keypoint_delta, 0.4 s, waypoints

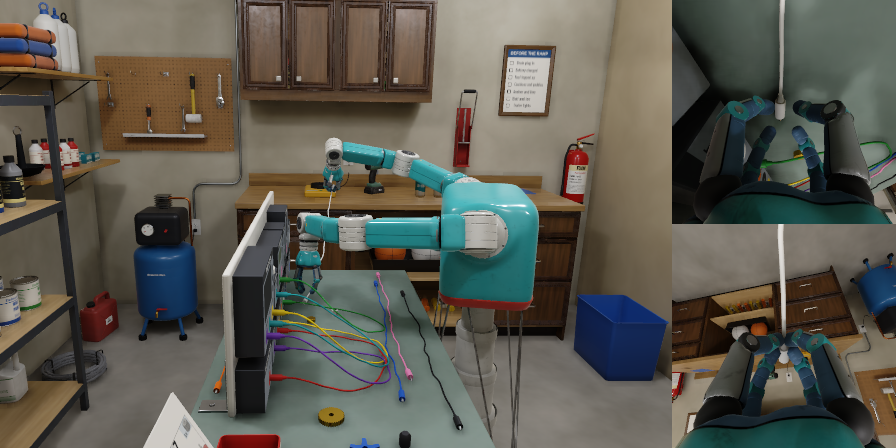R -9 347 2054, -2 82 58, -59 -48 65, 10, tips 0 -9 122, 9 0 123, 0 15 123, -15 0 123. L -83 584 1498, -2 98 -19, 77 14 63, 32, tips 0 22 123, 23 0 123, 0 -23 123, -23 0 123. Base. Camera 626, 0 24 97, 100 -2 0

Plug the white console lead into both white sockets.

R500500500494495506506504493t500511494i483500489m500481490r520500489 L498526507498500499495500502i501500500m500500500r500500500 B500500500
